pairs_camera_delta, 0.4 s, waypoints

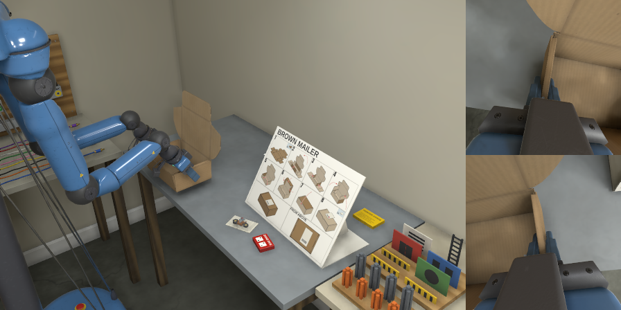R -146 79 1803, 48 56 67, 58 37 -73, 13. L -280 -5 1968, 48 56 67, 58 37 -73, 14. Base. Camera 1803, -6 -87 -49

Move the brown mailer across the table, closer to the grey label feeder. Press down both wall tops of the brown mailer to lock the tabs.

R: position x=+0 y=+0 z=+1 rotation rx=-0.2 ry=-0.7 rz=+0.1 grip=-5 | L: position x=+2 y=+1 z=-1 rotation rx=-0.2 ry=-0.3 rz=+0.1 grip=-4 | base forward=+6 left=+1 turn_left=+0.1
